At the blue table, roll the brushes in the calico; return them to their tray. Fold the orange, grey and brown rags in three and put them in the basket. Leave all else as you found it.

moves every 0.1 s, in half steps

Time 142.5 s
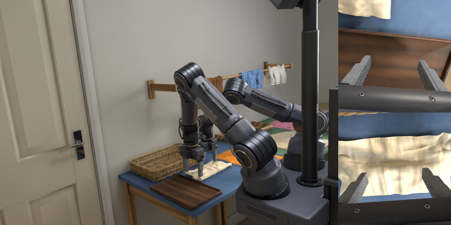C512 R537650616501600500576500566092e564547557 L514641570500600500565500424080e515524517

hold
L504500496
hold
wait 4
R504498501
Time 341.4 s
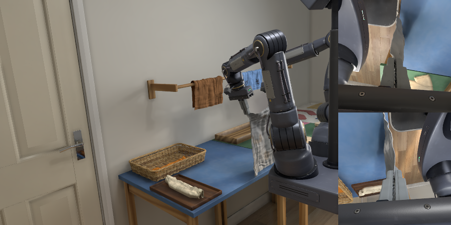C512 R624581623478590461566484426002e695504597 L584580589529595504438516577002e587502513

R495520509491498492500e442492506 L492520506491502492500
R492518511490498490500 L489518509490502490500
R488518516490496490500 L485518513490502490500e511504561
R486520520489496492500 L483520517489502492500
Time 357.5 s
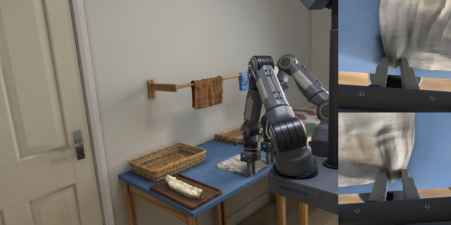C512 R621658621500600501577500564023e653530637 L587658591500600500577500564020e597524572

L499502499500500500497
R504504501500500500497
L500502497500500500497
R504504501501500499497
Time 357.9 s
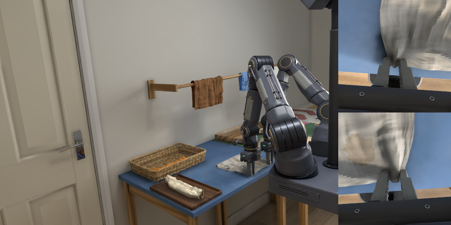C512 R621658621499600500577501564018e654530637 L587658591500600501577499564015e597524572

L500502497500500500497
R503504500501500499497
L498502496499500501497
R504504501500500497497
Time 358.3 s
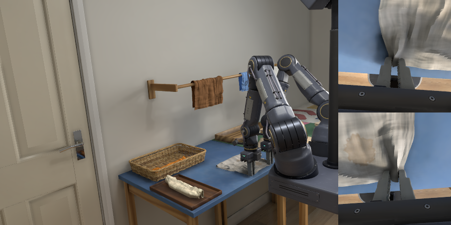C512 R620658621499600501577500564014e653530637 L587658591500600501577499564010e597524572

L498502496499498501497
hold
hold
R507504501
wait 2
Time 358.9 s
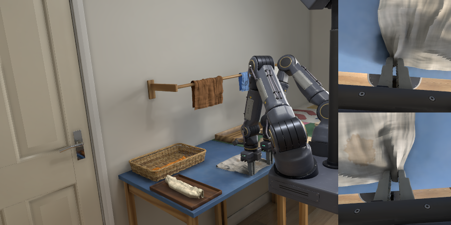C512 R620658621499600500577500564012e653531637 L588658591500600501576499564006e597524572

R506504500 L497502494
L498502496
R504504498
R504504498501502499497 L498502496
R503504500 L500502497500500500497
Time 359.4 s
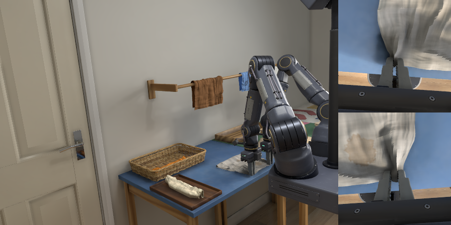C512 R620658620499600501577500564012e653531637 L588658591500600501576500564005e598524572

R501504499
L500502497
R501504499501500499496 L501502499
R501504499501500499508 L501502499497500500500
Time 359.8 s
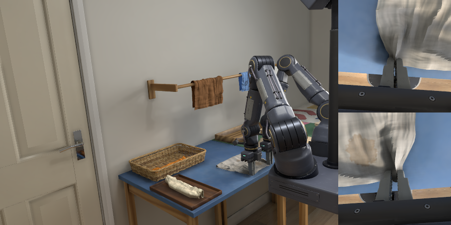C512 R620658620499600501577500564009e652531637 L588658592500600501576499564002e597524572

R503504497501500499508
L501502499
R501504499 L501502499500500500508
R501504499499500499508
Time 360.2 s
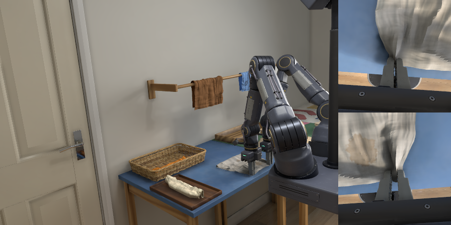C512 R619658620500600501577500564010e652531636 L588658592500600500576500564002e598525572

hold
hold
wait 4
R501504499501500499506 L501502499500500500506
hold
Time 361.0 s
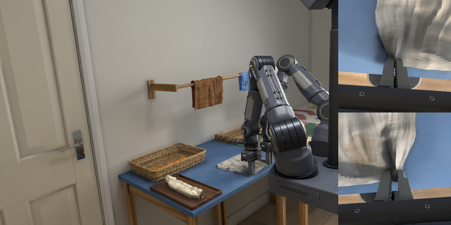C512 R620658620500600501577500564010e652531637 L588658592500600500576500564003e598525572

hold
R501504499500500500500
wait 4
R501504499500500500492
hold
hold
hold
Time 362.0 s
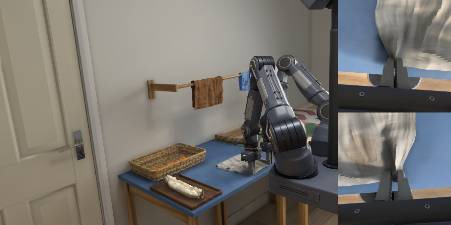C512 R619658620500600501577500564008e652531637 L588658592500600500576500564003e598525572

R501504499501500499497
R503504500501500499497
hold
hold
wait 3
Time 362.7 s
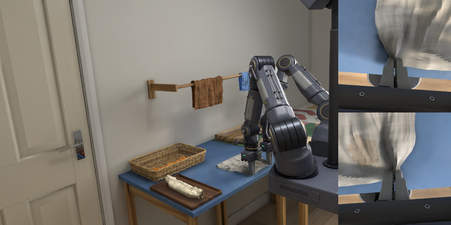C512 R619658620500600501577500564002e652531636 L589658592500600500576499564003e598525572

R499492501497500497506 L497490500497500500500
R494478506496500496500 L493476507496500499500
R492466511496500496500 L490464513496500496500
R490460513494500494500 L489460514493500493500
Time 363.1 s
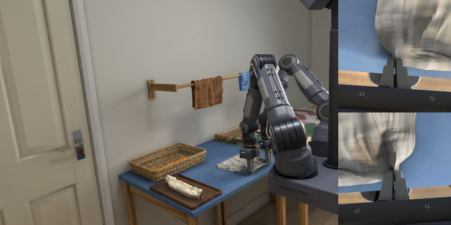C512 R618655621502600499577500564003e656530638 L587654594502600498576500564003e599522570

R485460516490500490500 L486460517489500492500
R482460522486500486500 L482460522486500489500
R482462524483500486500 L481462523483500486500
R479462524483500486500 L478462526481500485500
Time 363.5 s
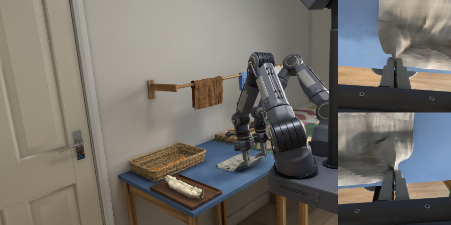C512 R615646626510599489577499564003e662532641 L584646598510599488577500564003e595521568

R478464526483500486500e495518511 L478464526483500486500
R477464527484500485500 L477464527483500486500
R475468529483500486500 L474468527483500486500
R475474529483500486500 L475476529483500486500
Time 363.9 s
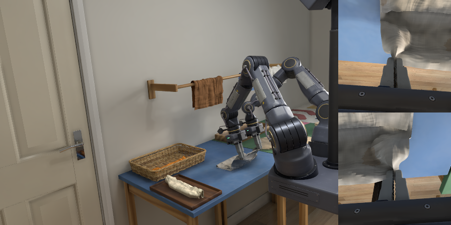C512 R610639632520595477577500564003e660536644 L579639604520595476576500564003e590525571

R477490530481500485500e472552529 L477492530484500485500
R475506532483500483500e467570535 L475506532483500483500
R475522532484500485500e465584536 L474520530481500485500
R475528529484500485500e462588531 L475528529483500486500
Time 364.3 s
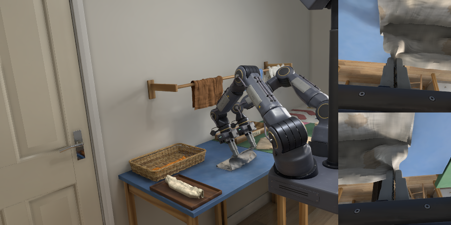C512 R604640639530589465577499564003e654549650 L573639611530588464577500564003e583536579

R479532524486500489500 L481532523486500489500
R483534520491500492500 L483534520491500492500
R485536519494500494500 L483536517494500494500
R486536517496500496500 L485536516494500494500
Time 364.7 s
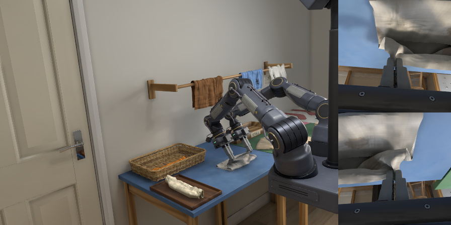C512 R600647643536583458577499564003e647562653 L569646616536583457577500564003e577549586

R489534514496500496500 L488534513496500496500
R493526510497500497500 L492526509497500497500
R496514504 L497514503
L500504500
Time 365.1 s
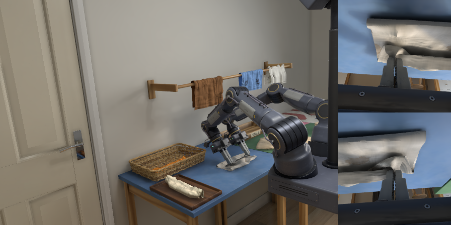C512 R598652646537581455577500564003e643569653 L568652619538581455577500564003e574558589

hold
hold
R500502500 L497502500
R499504501 L494504503
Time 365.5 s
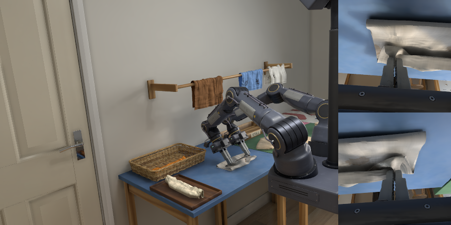C512 R598653646537581456577500564003e643569653 L567652619538581455577500564003e574558589

R499506501 L494506506
R500506500 L496506504
hold
hold
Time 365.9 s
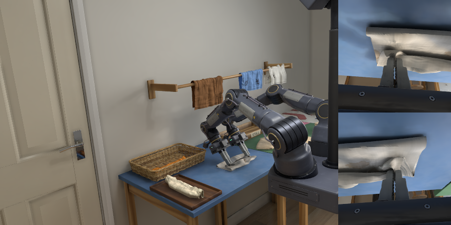C512 R598654647537581456577500564003e643570653 L566654620538581455577500564003e574561589

hold
hold
R499498499500500500525 L500498497500500500526
hold
hold
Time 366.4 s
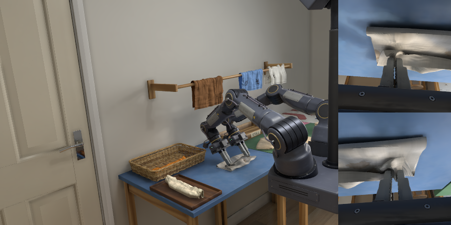C512 R598654647537581455577500564017e643570653 L566653620538581455577500564003e574560589

hold
hold
hold
hold
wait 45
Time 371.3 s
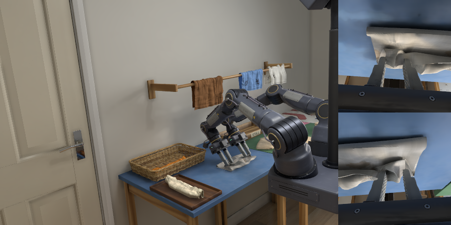C512 R598654647537581455577500564028e643570653 L566653620538581455577500564029e574560589

R503498497506500503500 L500498497504500504500
R503496497513500510500 L500496497513500512500
R503494497522500518500 L500494497522500518500
R503494497526500522500 L501494496527500521500
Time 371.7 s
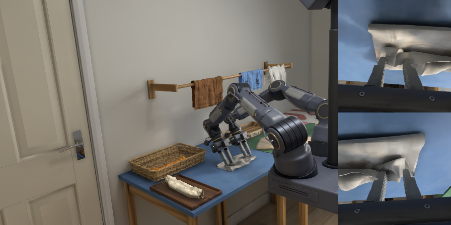C512 R598653646530589465577499564028e646565653 L566653620531588464576500564029e576553588

R503494497530500523500 L501496496530500523500e539434479
R501496499530500523500 L500496497530500526500
R503496497529500525500 L500496497529500525500
R504496498527500523500 L501496496527500523500
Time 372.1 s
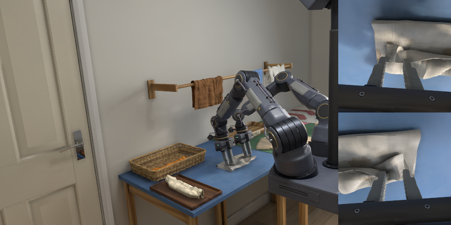C512 R598653646514598484577499564028e654553652 L566653619514598483576500564029e584540583

R503496497529500525500e522444480 L501496496530500523500
R503496497530500523500 L501496496530500523500
R503496497530500523500 L501496496529500525500
R503496497529500522500 L503496497529500525500
